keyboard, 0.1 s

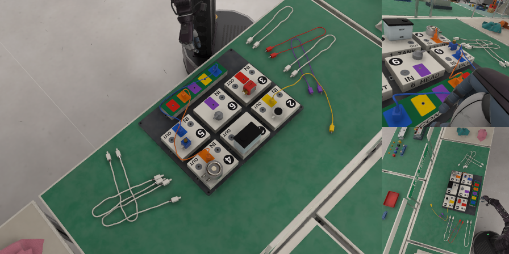R -45 1339 1013, 41 90 -14, -31 0 -95, 7, tips 13 26 104, 13 53 106, 5 37 62, -8 33 56, -18 32 50. Base. Camera 1486, -5 90 44, 100 5 0

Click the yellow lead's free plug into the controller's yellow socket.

> f1 s2 B 0 -1 0.1
